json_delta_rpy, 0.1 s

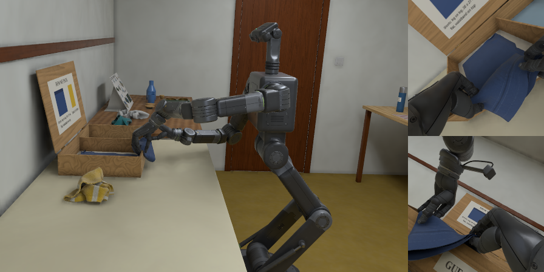R 575 -77 947, 86 32 -40, 38 14 92, 0, tips 14 33 125, 21 47 125, 3 48 126, -13 47 122, -28 48 109. L 590 55 915, 0 0 -100, -100 0 0, 13, tips 15 -28 125, 21 -56 127, 4 -56 127, -13 -56 123, -28 -49 110. Base. Camera 448 1896 1447, -8 -97 -24, -100 7 5

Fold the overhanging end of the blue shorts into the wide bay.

{"left": {"position": {"x": -0.1, "y": 0.2, "z": 1.4}, "grip": 0.00}}
